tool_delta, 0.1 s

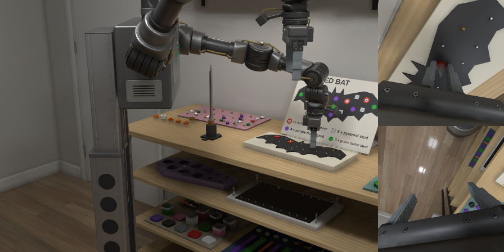R 266 229 1217, 0 100 0, 6 0 100, 110. L 486 633 1792, -1 100 0, -31 0 -95, 22. Base. Camera 679, -1 29 96, 100 2 0

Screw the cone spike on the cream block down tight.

R500500500 L500500499500500448500
